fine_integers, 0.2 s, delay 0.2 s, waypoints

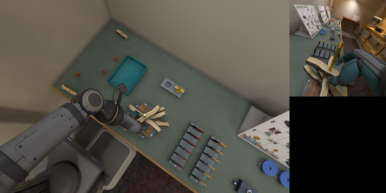R 435 -113 231, 40 -14 -90, -34 -94 0, 24, tips 13 14 105, 13 65 106, 5 36 62. Base. Camera 417 -138 729, 19 13 -97, 57 -82 0
43469,-11331,23076,29509,-5200,6637,2413,1282,1377,10455,1280,6481,10565,542,3619,6178,0,0,0

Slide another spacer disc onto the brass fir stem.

42273,-6081,26076,30152,-2841,6747,2491,1312,1258,10453,1284,6489,10563,544,3694,6113,-18,75,1
